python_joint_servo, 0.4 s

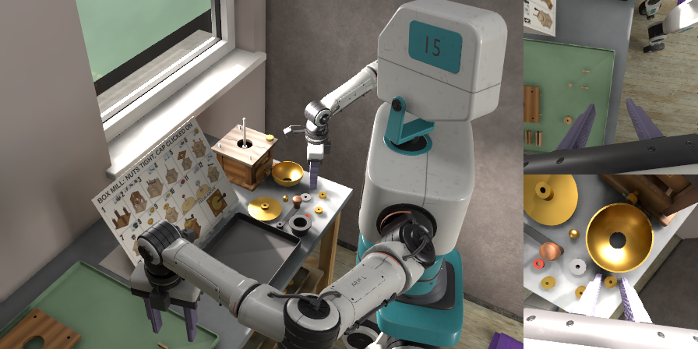R joints 72 84 -98 126 -107 71 36, 310 -361 18, -1 0 -100, 15 -99 0, 38. L joints 124 62 -121 91 -75 90 -67, 470 400 227, 0 0 -100, -100 3 0, 64. Torso joints 377. Base. Camera 137 1009 1215, 18 -74 -65, -97 -24 0
right.servo_j([1.262, 1.462, -1.712, 2.197, -1.868, 1.237, 0.637])
right.gripper.move(0.038)
left.servo_j([2.163, 1.080, -2.111, 1.582, -1.303, 1.565, -1.172])
left.gripper.move(0.064)
torso.move(0.377)
base.move(0.000, 0.000, 0.000)

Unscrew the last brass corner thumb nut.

right.servo_j([1.406, 1.538, -1.519, 2.289, -1.649, 1.488, 1.169])
